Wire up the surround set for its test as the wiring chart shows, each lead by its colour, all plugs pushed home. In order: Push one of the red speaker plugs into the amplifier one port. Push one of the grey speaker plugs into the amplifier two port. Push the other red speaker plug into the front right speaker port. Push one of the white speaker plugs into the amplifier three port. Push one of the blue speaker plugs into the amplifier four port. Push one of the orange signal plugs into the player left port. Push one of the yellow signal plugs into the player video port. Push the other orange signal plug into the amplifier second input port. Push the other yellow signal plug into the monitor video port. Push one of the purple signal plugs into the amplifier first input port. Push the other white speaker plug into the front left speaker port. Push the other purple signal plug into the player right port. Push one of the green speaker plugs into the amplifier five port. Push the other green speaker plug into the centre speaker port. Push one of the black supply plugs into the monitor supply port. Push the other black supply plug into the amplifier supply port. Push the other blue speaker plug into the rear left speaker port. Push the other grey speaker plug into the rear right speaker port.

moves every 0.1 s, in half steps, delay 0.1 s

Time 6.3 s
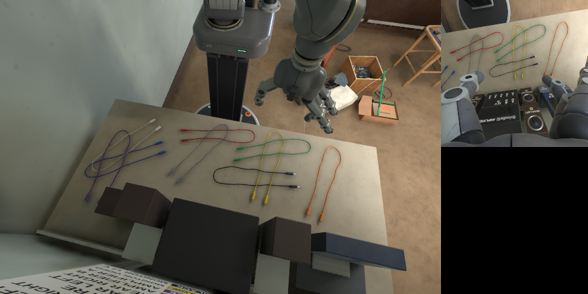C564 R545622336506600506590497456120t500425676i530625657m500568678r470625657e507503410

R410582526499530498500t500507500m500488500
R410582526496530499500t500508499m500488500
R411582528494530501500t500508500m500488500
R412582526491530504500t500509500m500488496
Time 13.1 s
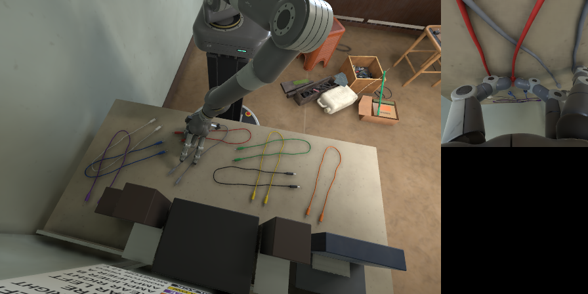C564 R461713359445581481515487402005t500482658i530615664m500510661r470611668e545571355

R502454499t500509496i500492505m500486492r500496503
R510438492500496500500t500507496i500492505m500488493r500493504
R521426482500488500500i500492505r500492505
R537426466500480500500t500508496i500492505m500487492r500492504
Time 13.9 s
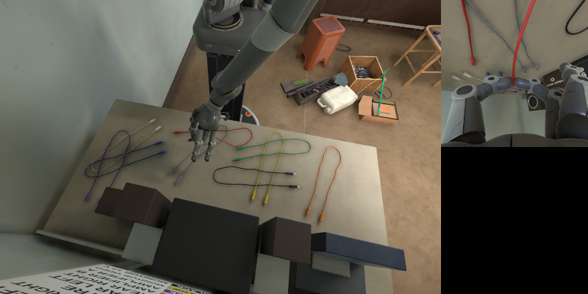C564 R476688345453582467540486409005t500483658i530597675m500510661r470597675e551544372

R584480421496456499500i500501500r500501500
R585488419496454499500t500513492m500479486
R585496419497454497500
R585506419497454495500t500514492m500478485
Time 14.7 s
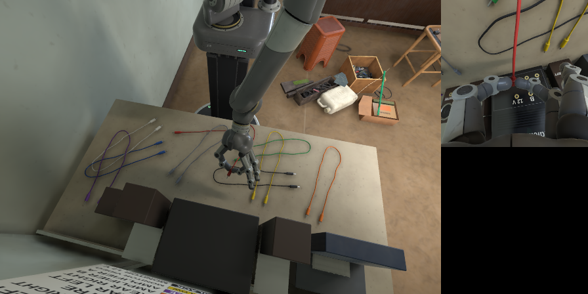C564 R514688309488581443588482456004t500483658i530597675m500510661r470596676e552540375

R557550433499466496500
R537550439499476496500
R515546444499486496500
R501536453
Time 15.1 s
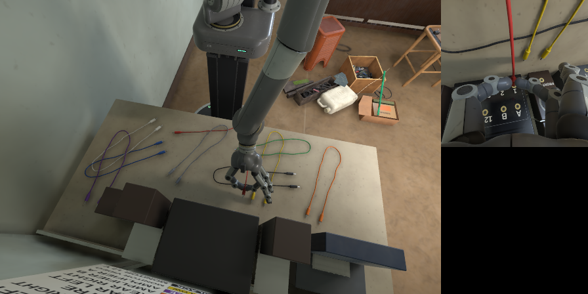C564 R526698295503581441595480477004t500483658i530596676m500510661r470595676e548549366

R493526459500498498500
R492516471
R494510484
R497504493t500513492i500499500m500479485r500499500
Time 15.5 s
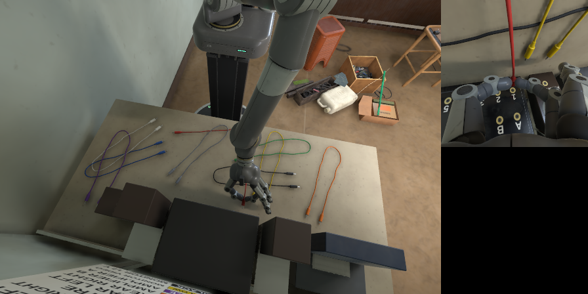C564 R525703287504581442595480478004t500483658i530596676m500510661r470595676e544556360

Rt500510495i500498501m500484490r500497501
Rt500507496i500497501m500487492
R500500500i500498500r500499500
Ri500499500r500501500
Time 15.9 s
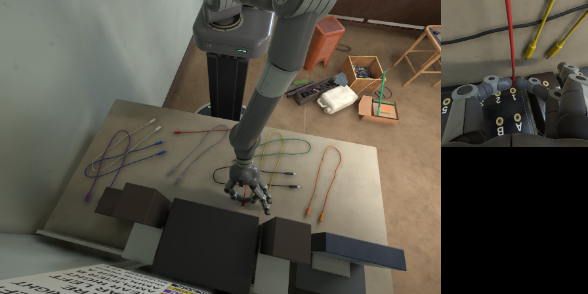C564 R524704286504581441595479478004t500483658i530593677m500510661r470593677e543557359

Ri500501499
Ri500502499
Ri500513493r500513493
Ri500514493r500513493
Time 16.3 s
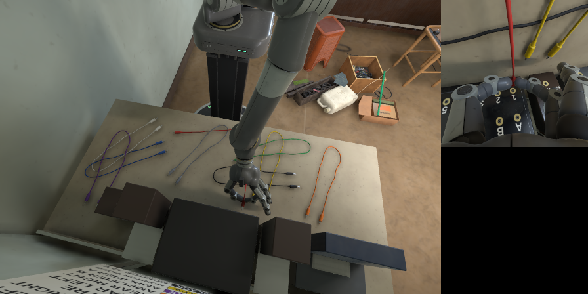C564 R525704286504581441595479478004t500483658i530594676m500510661r470594677e543557359

Ri500513493r500513493
Ri500513492r500513492
Ri500513491r500513491
Ri500512491r500512491
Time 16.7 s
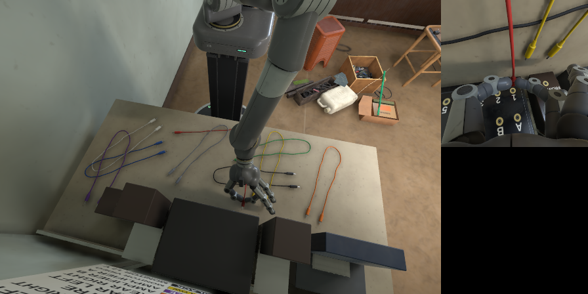C564 R525704286504581441595479478004t500483658i530611667m500510661r470612667e543557359

Ri500509493r500511491
Ri500506495r500509492
hold
hold
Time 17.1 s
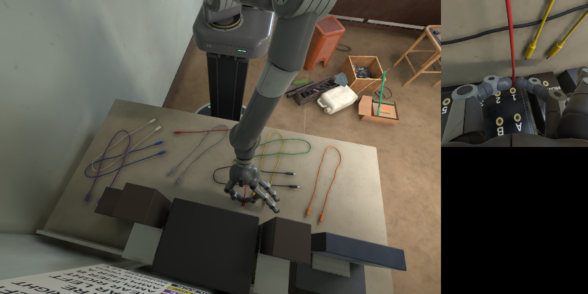C564 R525704286504581441595479478004t500483658i530622659m500510661r470624657e543557359

R497500493
R497500487
R494500474502498499500
R490500465
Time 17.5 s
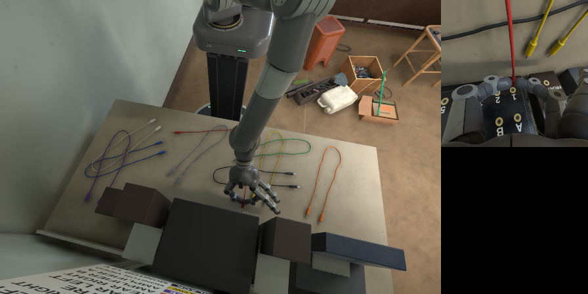C564 R524704284505581442595479479004t500483658i530623658m500510661r470626655e542557359

R490498465
R496500474
R497500485
R498500491500498500500
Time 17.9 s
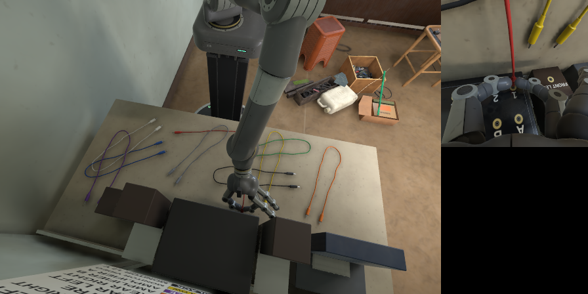C564 R523704277505582442595479479004t500483658i530623658m500510661r470626655e537558356

hold
R498498500
hold
hold
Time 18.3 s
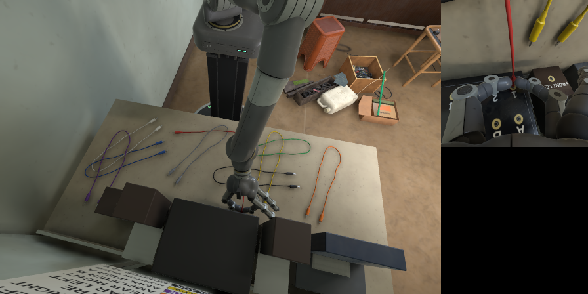C564 R522704277506582442596479480004t500483658i530623658m500510661r470626655e535558356

R499500498
R497500493
R498500491
R498500489
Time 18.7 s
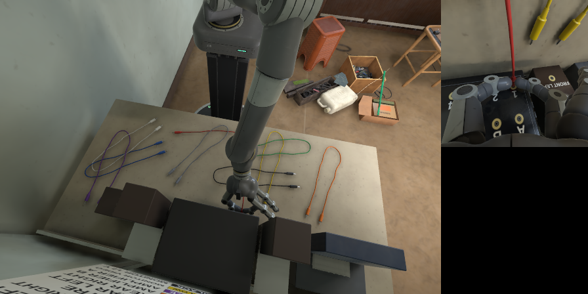C564 R522704276506582442596479480004t500483658i530623658m500510661r470626655e535558355

R498500489500498500500
R496498489500496500500
R497498487498496500500
R497498487498496500500
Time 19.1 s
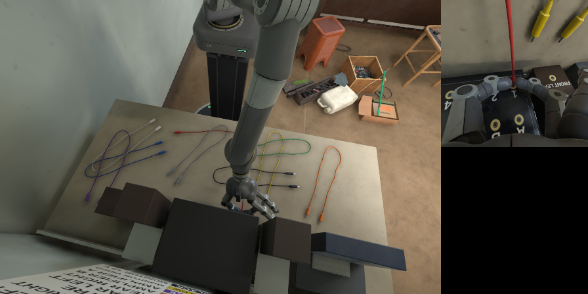C564 R522704274507582443596479482004t500483658i530623658m500510661r470626655e533559355

hold
hold
hold
hold
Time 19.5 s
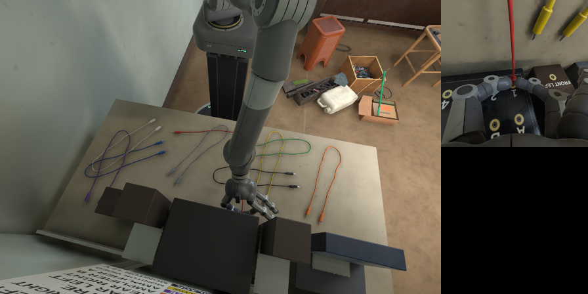C564 R522704273508581442596479483004t500483658i530623658m500510661r470626655e532559354

R499500498t500505497i500501500m500490494
R500502500t500502499m500496498
Rt500499500i500499500m500501500
R500502502498498501500t500498500i500499500m500502500
R501506502491496502500t500496500i500499500m500504500
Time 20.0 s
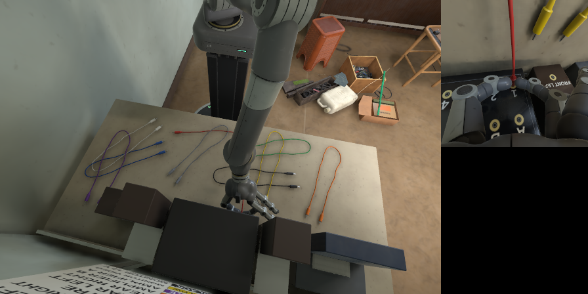C564 R522704273508581442596479483005t500482658i530623658m500511661r470626655e532559354

R501508504485494501500t500495500m500505500
R501508506483492502500t500497500i500501500m500508499r500499501
R501506504483490502500t500501500i500502499m500505499
R501506502485492503500t500502500m500502499
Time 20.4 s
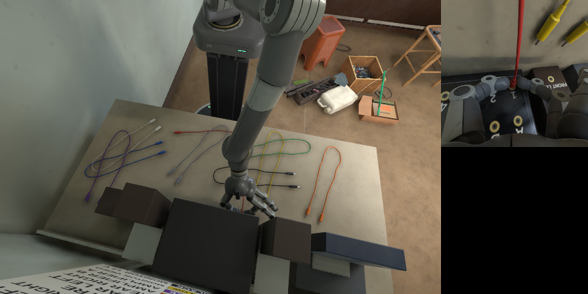C564 R522705274510575435597479491015t500478658i530624657m500517661r470626655e537563354

R501506504487494501500r500499501
hold
hold
hold
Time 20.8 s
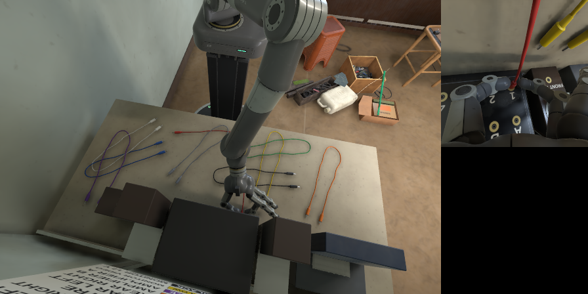C564 R522706275512570430598479496015t500480658i530625657m500518660r470625656e540567354

hold
Rt500505500m500495500
hold
Rm500495500
Rt500499500m500495500
Rt500503497i500497502m500492496r500497503
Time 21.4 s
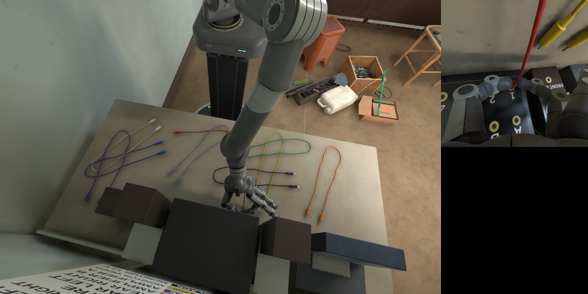C564 R522706275512570430598479496007t500484658i530625657m500514661r470625657e540567354

Rt500509494i500493506m500485490r500494505
Rt500514491i500493506m500480486r500493506
Rt500515492i500492506m500479487r500492506
Rt500513493i500492506m500482490r500492506
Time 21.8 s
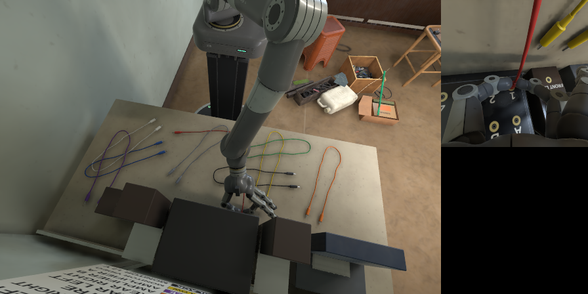C564 R522706275512570430598479496004t500484658i530619661m500511659r470620661e540567354

Rt500509495i500492506m500487493r500492506
Rt500510495i500492505m500486493r500492505
Rt500509495i500492505m500487493r500492505
Rt500507496i500492505m500490495r500492505
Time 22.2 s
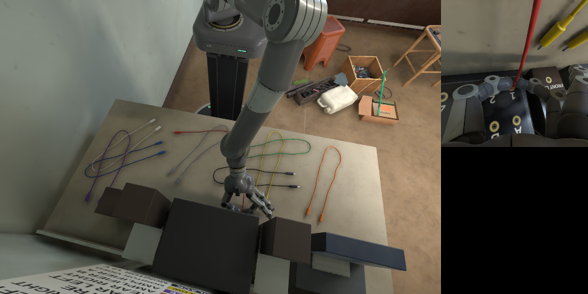C564 R522706275512570430598479496004t500484658i530611667m500511659r470612667e540567354

Rt500508496i500492505m500489495r500492505
Rt500509495i500492504m500487493r500492505
R500498498t500507496i500493503m500490495r500492504
R501498496t500509495i500495502m500488493
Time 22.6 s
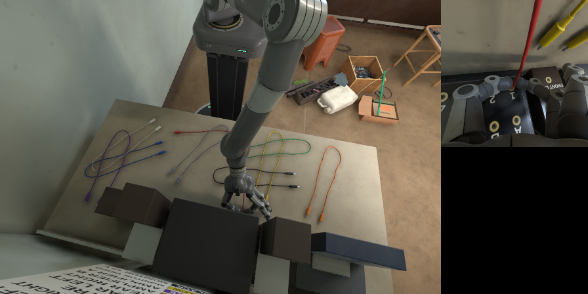C564 R522706275512570430598479496004t500484658i530600674m500512660r470601673e540567354

R500498492t500510494i500497501m500486492
R499498487t500512493i500498501m500483490r500498501
R498496483t500513493m500482489
R496496481t500514492m500480488
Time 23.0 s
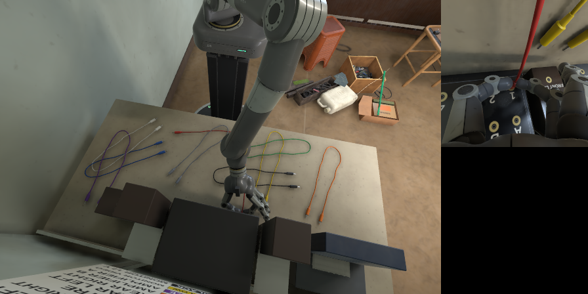C564 R522706274512571430598479495004t500484658i530595676m500511659r470596676e540567354

R497496477t500515491m500479487
R497494477
R498496483
hold
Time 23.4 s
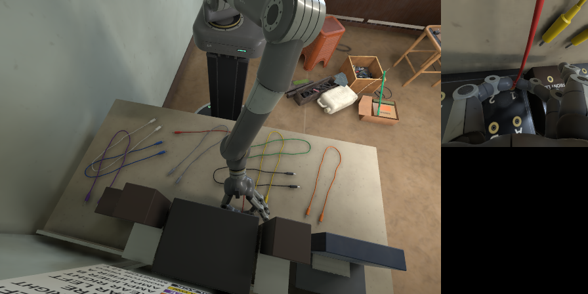C564 R522706273512571430598479495004t500484658i530595676m500511659r470595676e539567354

hold
Rt500513492i500503499m500481489r500503499
R499496487t500505496i500514493m500492495r500514492
R500496492t500495499i500521487m500505500r500522487
R499498496t500492500i500525484m500510501
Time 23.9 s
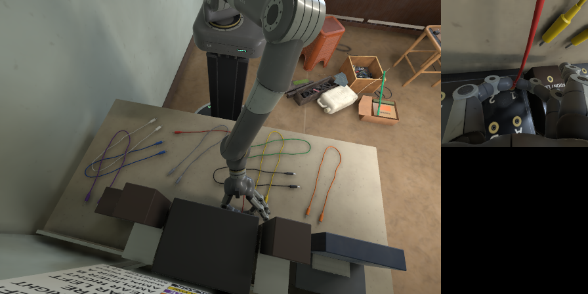C564 R522706273512571430598479495004t500484658i530599675m500511659r470599675e539567354

R500496502t500492500i500516489m500511502r500516489
R502494511502500500500t500493501i500510492m500509502r500509492
R504482517t500497501i500504496m500503501r500506494
R505472524t500500501r500505496
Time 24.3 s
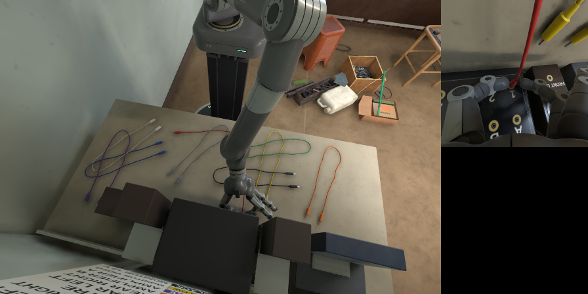C564 R522705273512570430598479495022t500476657i530623659m500522660r470620661e539566354

R507464541t500501500i500505496m500499500
R507458557500502500500i500505496r500505496e522454530
R494452568502508500500r500505496e524446537
R480448573504516501500i500503497r500503497
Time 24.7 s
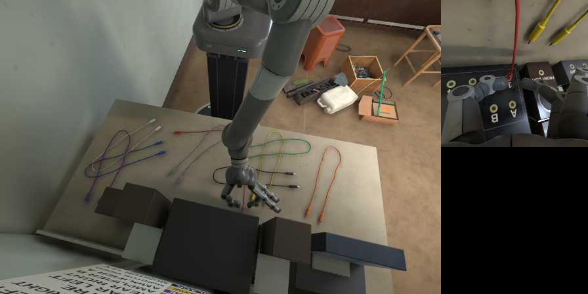C564 R523697282511571430598479495023t500476658i530622660m500522660r470622659e542557359

R454446573504526501500r500501499
R431450574505536503500r500501499
R414464570508544502500r500503498
R405476562508548502500
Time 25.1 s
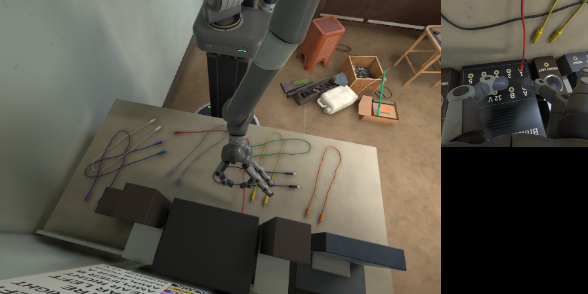C564 R514686298498573431595481476022t500476658i530625657m500522660r470623659e545544368

R395492553510550502500r500501499
R389506544510552500500
R386520530508552500500
R386534520508550500500
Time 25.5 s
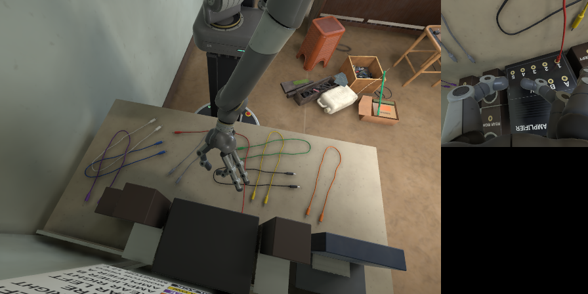C564 R491683311474577442580483443022t500476658i530625657m500522660r470625657e544540370

R395546510508546500500
R407550501509540498500
R429548496507530497500
R450542494502520499500
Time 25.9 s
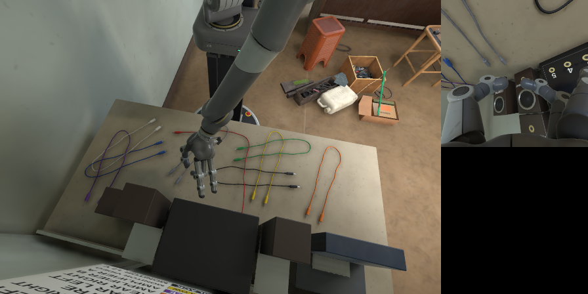C564 R468693314458580458556487418022t500476658i530625657m500522660r470624657e538549361

R472528497502512500500
R488514499
R496504499500502500500
hold
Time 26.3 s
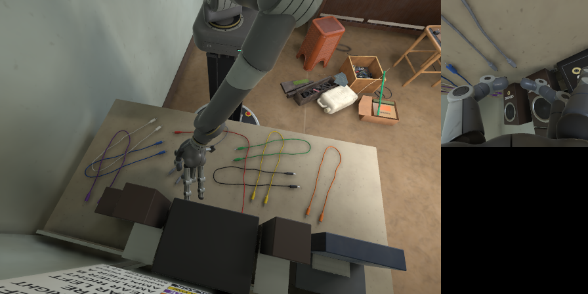C564 R461699313454581464547488412022t500476658i530625657m500522660r470624657e535556356

hold
hold
R492506492500488500500
R482514481500474500500
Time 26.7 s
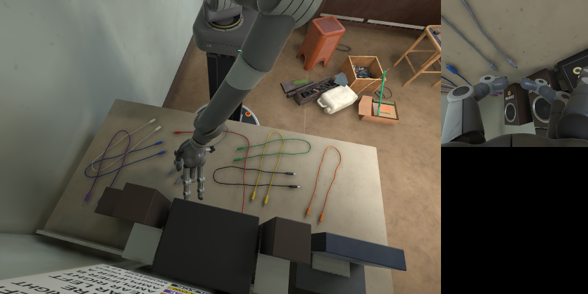C564 R460700313455581464547488413022t500476658i530625657m500522660r470624657e535556356

R470522470500460500500
R464528463500450500500
R463532465499448498500
R467532467499452498500
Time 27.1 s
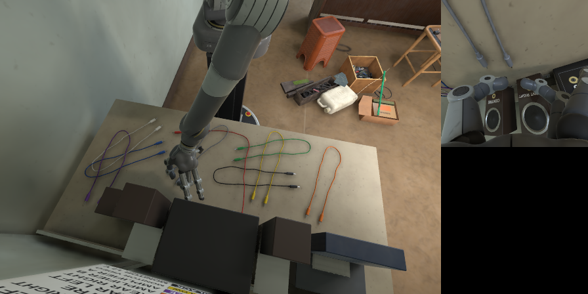C564 R454705305467581452572489432022t500476658i530625657m500522660r470624657e518558351

R476532478499468498500
R492532492499486498500
R501526502500494500500
R504520507500498500500
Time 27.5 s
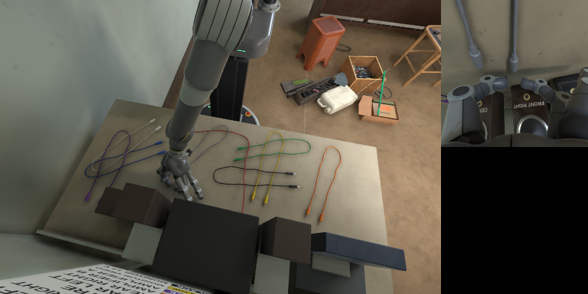C564 R450712302478581446584488447022t500476658i530625657m500522660r470624657e503564348

R507512512
R512504519
R517504525
R517504525t500499501
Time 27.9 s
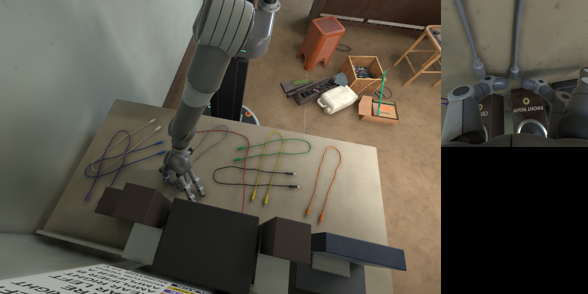C564 R452714305478581446584488448021t500477657i530625657m500522660r470624657e503566348

R515504524
R512504526
R514504526t500499502
R515504524
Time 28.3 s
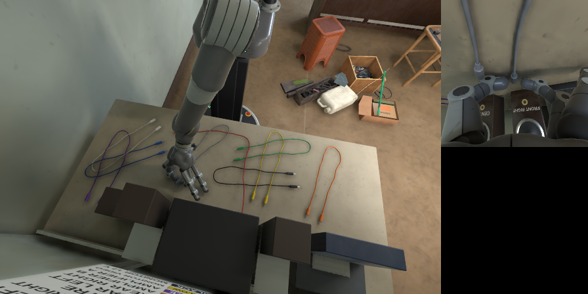C564 R455714309478581446584488448021t500477657i530625657m500522660r470624657e506565348

R512504519t500498502
R509504514
R506504510
hold
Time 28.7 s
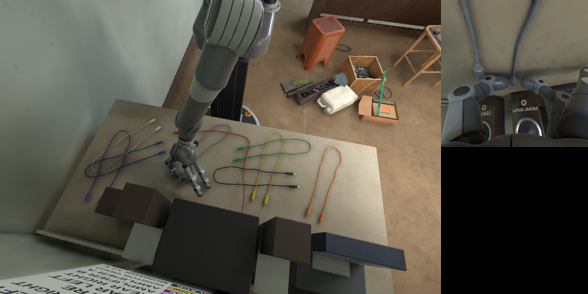C564 R457713313478581446585488448021t500477658i530625657m500522660r470624657e508565348

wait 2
R500506500t500503501m500496500
Rt500504500m500495500
R500506500m500495500
Rt500504500m500495500
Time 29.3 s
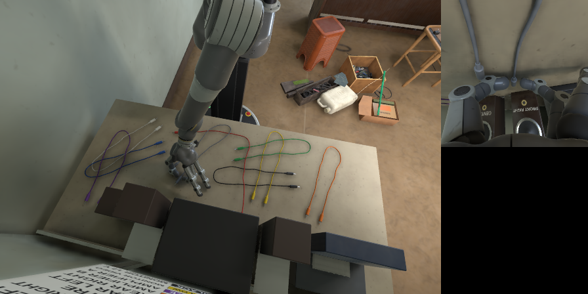C564 R457714313478581446584488448017t500479658i530625657m500519660r470624657e508565348

Rm500495500
Rt500503501m500495500
Rt500503501m500495500
Rt500503501m500495500
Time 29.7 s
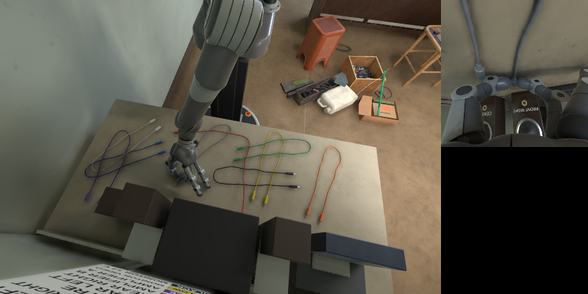C564 R457714313478581446584488448008t500482657i530625657m500513660r470624657e507565348

Rt500504501m500495500
Rt500501499i500499501m500496498
Rt500506496i500494505m500488492r500496503
Rt500511492i500493506m500480486r500493506
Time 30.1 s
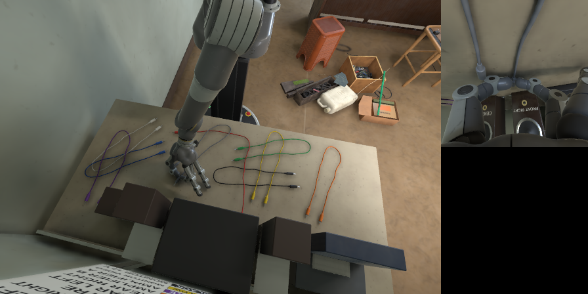C564 R457714313478581446584488448004t500483658i530625657m500511661r470624657e507565348

Rt500513492i500493506m500479485r500493506
Rt500514492i500492506m500478485r500492506
Ri500492506m500477485r500492506
R500500498i500492506r500492506
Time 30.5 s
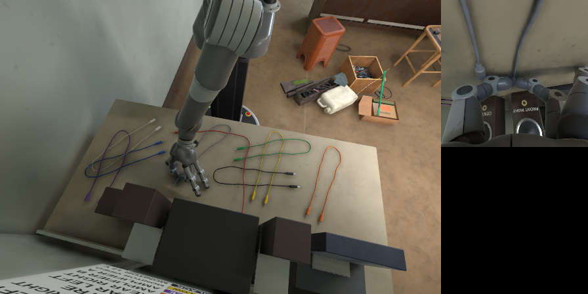C564 R457714313478581446584488448004t500483657i530619662m500511660r470617664e507565348

R500492498i500492506r500492505
R498480500i500492506r500492505
R500462500i500492505r500493504
R508444500500498500500t500512493i500492505m500482488r500492504
